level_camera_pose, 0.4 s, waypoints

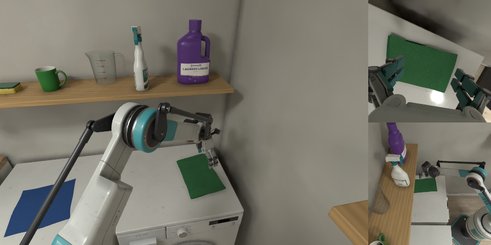R 136 716 795, 17 98 6, 35 -1 -93, 120. Camera 851, 1 52 85, 100 -1 0
R534679449517598506535499407120

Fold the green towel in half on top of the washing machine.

R534677443513599505533500406120
